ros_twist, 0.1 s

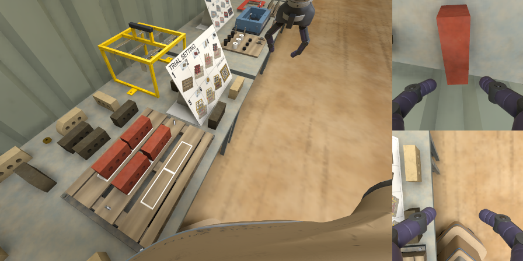R 515 -463 327, 13 -24 -96, -77 -64 6, 53, tips 0 -35 146, 0 35 147. L 431 689 112, 18 33 -93, -88 48 0, 53, tips 0 35 146, 0 -34 146. Base. Camera 88 -21 610, 57 -19 -80, -31 -95 0

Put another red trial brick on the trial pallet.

right_twist: {linear: {x: 0.000, y: 0.000, z: 0.000}, angular: {x: 0.00, y: 0.00, z: 0.00}}
right_gripper: {position: 0.052}
right_thumb: {thumb_x: 0.000, thumb_y: 0.000, thumb_z: 0.000}
right_index: {index_x: 0.000, index_y: 0.000, index_z: 0.000}
left_twist: {linear: {x: 0.000, y: 0.000, z: 0.000}, angular: {x: 0.00, y: 0.00, z: 0.00}}
left_gripper: {position: 0.053}
left_thumb: {thumb_x: 0.000, thumb_y: 0.000, thumb_z: 0.000}
left_index: {index_x: 0.000, index_y: 0.000, index_z: 0.000}
cmd_vel: {linear: {x: 0.000, y: 0.000}, angular: {z: 0.00}}
